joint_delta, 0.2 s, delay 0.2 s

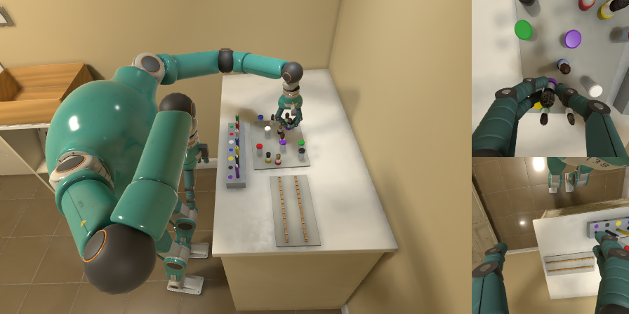R joints 115 72 -66 137 120 -90 3, 278 -142 1078, 0 0 -100, 0 100 0, 126, tips 0 -75 146, 12 74 147, -12 74 147. L joints 68 57 -42 85 74 -99 42, 539 291 890, 1 0 -100, -99 -10 -1, 9, tips 0 14 145, 12 -11 147, -12 -13 146. Torso joints 461. Base. Camera 468 -575 1670, -12 65 -75, 99 10 -7

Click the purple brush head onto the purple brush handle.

L559523457703577473573491t500483492i500514494m500515494 B500500500
